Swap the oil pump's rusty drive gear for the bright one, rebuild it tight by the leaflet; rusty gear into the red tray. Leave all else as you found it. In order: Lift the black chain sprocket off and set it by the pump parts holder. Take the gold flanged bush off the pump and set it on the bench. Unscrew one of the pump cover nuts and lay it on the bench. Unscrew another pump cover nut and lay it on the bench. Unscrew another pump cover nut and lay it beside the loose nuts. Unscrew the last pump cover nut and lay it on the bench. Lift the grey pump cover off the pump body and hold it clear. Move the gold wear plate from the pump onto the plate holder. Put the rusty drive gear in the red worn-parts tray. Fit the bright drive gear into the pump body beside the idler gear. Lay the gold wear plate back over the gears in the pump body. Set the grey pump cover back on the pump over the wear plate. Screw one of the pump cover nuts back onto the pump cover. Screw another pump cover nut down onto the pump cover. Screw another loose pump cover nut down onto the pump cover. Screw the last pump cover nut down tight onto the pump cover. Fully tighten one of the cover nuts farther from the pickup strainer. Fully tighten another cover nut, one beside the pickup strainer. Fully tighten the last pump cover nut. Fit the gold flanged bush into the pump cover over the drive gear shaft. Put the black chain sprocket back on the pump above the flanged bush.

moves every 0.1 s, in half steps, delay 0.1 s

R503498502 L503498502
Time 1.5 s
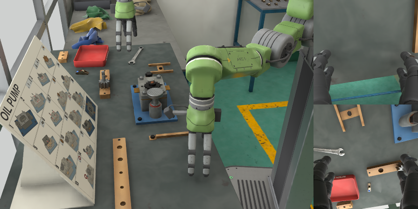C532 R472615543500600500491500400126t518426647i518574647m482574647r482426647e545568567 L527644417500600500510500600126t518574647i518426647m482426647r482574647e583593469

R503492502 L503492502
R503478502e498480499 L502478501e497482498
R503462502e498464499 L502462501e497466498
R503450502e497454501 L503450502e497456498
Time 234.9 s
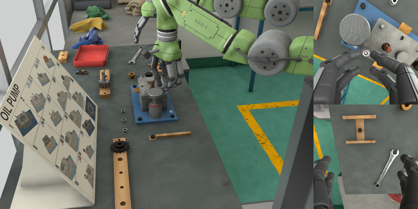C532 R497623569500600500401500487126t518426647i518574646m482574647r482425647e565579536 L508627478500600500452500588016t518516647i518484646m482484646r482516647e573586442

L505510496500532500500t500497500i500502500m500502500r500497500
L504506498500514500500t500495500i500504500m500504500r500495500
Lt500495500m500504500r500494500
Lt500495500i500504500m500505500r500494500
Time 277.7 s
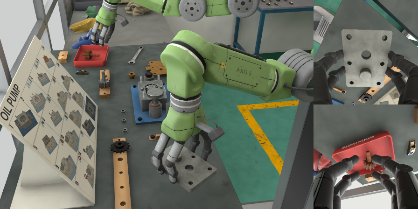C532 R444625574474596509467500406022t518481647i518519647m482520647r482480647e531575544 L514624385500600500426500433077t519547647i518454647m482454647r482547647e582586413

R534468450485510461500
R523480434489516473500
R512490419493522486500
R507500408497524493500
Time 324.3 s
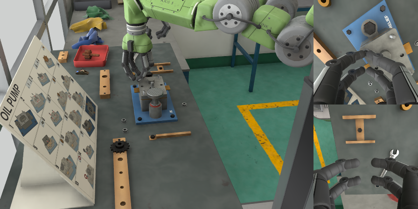C532 R497623569500600500401500487018t518483631i518517630m482517630r482483630e564584537 L485627495500600500594500465000t519507647i518492647m482493647r482508647e552563456

L504502498500496500500t500491495i500512494m500512494r500488494
Lt500482490i500525486m500525486r500476486
Lt500477486i500533479m500532479r500469480
Li500532480m500531481
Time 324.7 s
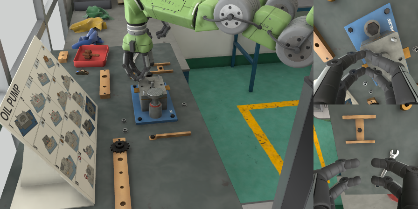C532 R497623569500600500401500487018t518483631i518517630m482517630r482483630e564584537 L485627495500600500594500467000t519506647i518493647m482495646r482505645e552563456

L503502499500504500500m500530481e496508502
L501502498500514500500
L496502502500552500500
L491502506500594500500
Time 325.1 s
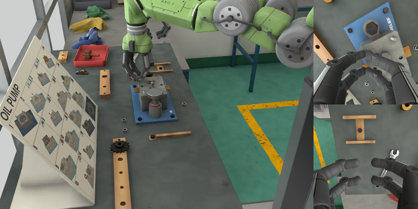C532 R497623569500600500401500487018t518483631i518517630m482517630r482483630e564584537 L484627495500600500588500453000t519506647i518493647m482496646r482505645e552564456

L490502510500616500500
L493502514499622502500
L497502515499622502500
L500502517499620502500
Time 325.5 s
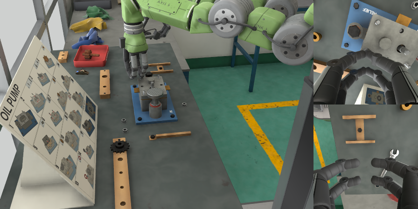C532 R497623569500600500401500487018t518483631i518517630m482517630r482483630e564584537 L482627498500600500533500406000t519506647i518493647m482496646r482505645e549566458

L503502517500622500500
L507502514500622500500
L510502514499622502500
L514502512499612502500m500529481r500471482
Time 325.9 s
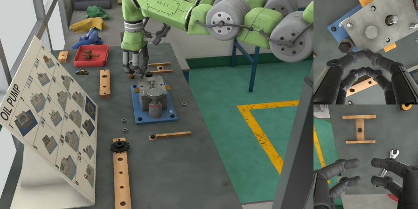C532 R497623569500600500401500487018t518483631i518517630m482517630r482483630e564584537 L483627502500600500440500420000t519506647i518493647m482496646r482505645e549570461

L508502506500570500500t500483491i500524487m500521488r500478488
L503500499500518500500t500496496i500508495m500506496r500494496
L497500493502456501500t500505500i500497500m500494501r500505501
L492500487502408501500t500506500i500495500m500493501r500506501
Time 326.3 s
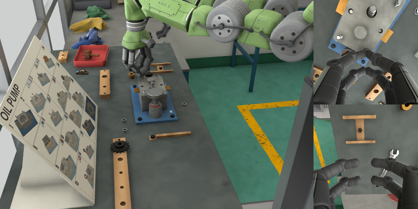C532 R497623569500600500401500487018t518483631i518517630m482517630r482483630e564584537 L484627503500600500423500437000t519506646i518493646m482495646r482506645e549571461

L492498483500386500500i500494501
L496498481500382500500t500505501i500494501
L502498479500382500500t500502500i500497500
L506498480502382501500i500499500r500501500
